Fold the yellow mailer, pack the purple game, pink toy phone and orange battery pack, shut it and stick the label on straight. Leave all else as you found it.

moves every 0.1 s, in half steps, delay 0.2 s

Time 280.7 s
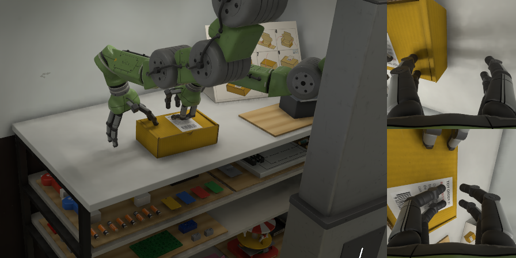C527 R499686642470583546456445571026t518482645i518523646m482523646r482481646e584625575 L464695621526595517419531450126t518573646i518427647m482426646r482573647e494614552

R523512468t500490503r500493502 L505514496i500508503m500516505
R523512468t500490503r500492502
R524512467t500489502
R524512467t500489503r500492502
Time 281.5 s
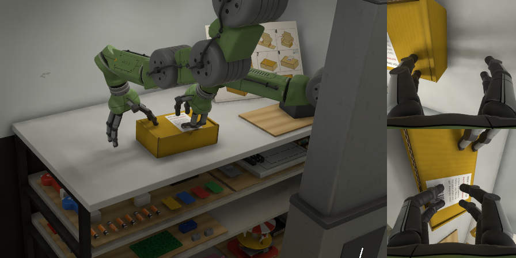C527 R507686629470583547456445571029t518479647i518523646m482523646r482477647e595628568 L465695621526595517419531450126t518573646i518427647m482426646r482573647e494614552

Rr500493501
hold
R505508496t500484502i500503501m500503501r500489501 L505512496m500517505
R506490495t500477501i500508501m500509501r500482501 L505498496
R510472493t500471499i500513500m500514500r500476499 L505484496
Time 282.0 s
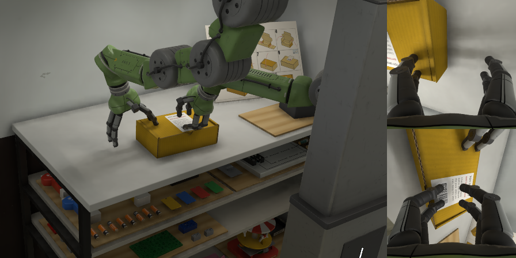C527 R507686629470583546456445571031t518477646i518524646m482523646r482476647e596628567 L465694621526595517419531450126t518573646i518427647m482427646r482573647e494614552

R516458492499500498500t500474498i500512500m500512500 L505474496
R525446493t500493499r500498499 L501464488i500499500m500510503
R547438492t500509501r500506500 L495450469i500494498m500498500
R566436490t500513501 L486438449i500494498m500488497
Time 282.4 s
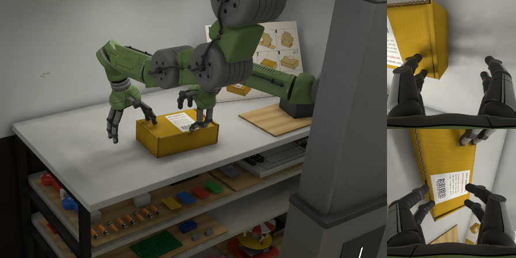C527 R511678628471584546455446571073t518448645i518537647m482537647r482455646e599626566 L465690620524596515418528449123t518573646i518434649m482442651r482573647e496614550

R566440490t500510501 L480432439i500495498m500487496
R554450493t500505500r500502500 L477430436m500490496e502492462
R531472497e516498492 L477436440m500495498e501490469
Re502508499 L482448451e500488476
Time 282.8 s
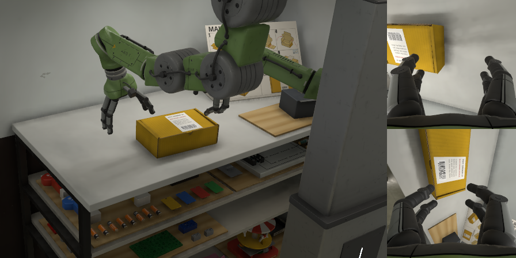C527 R523665626470584546456446571061t518461647i518538647m482538647r482461647e609623561 L460675608523596515418527449126t518573646i518428647m482429648r482573647e498613541

R501500502 L489472472
L496490491
hold
hold
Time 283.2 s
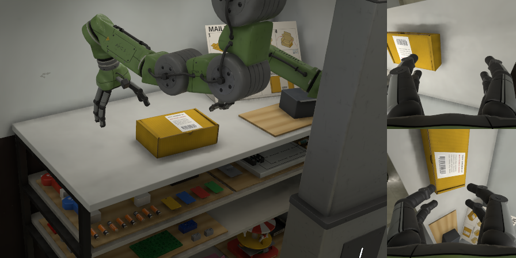C527 R524664626471584546455446571060t518462647i518538647m482538647r482462646e610624561 L458668601523596514418527449126t518573646i518427647m482427647r482573647e498611538

hold
hold
R501500497
R501500497
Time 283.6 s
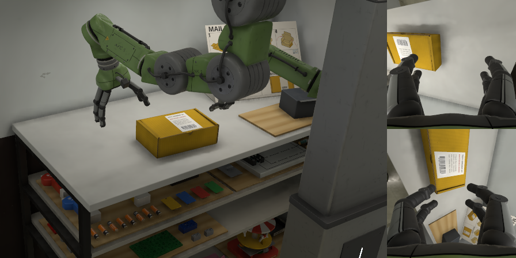C527 R524664626471584546455446571060t518462647i518538647m482538647r482462646e610624561 L458668601523596514418527449126t518573646i518427647m482427647r482573647e498611538

R501498497
hold
hold
hold
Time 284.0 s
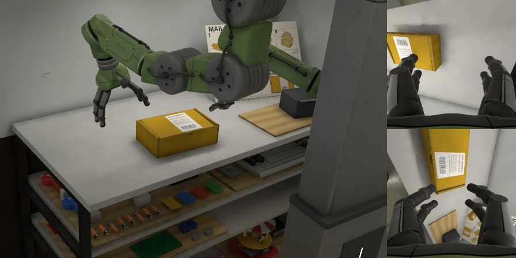C527 R524664626471584546455446571060t518462647i518538647m482538647r482462646e610624561 L458668601524596514418527449126t518573646i518427647m482427647r482573647e498611538

hold
hold
hold
hold
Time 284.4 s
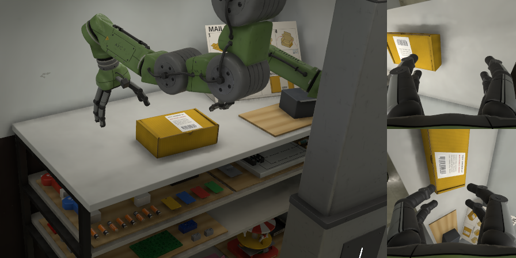C527 R524664625471584546455446571060t518462647i518538647m482538647r482462646e610624561 L458668601523596514418527449126t518573646i518427647m482427647r482573647e498611538

hold
hold
hold
hold
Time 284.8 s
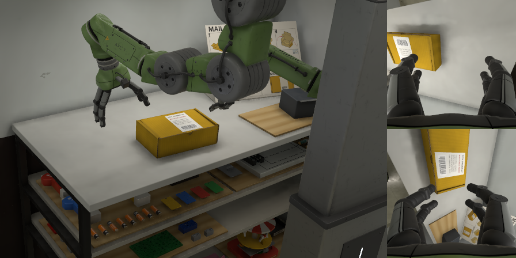C527 R524664625471584546455446571060t518462647i518538647m482538647r482462646e610624561 L458668601523596514418527449126t518573646i518427647m482427647r482573647e498611538

done
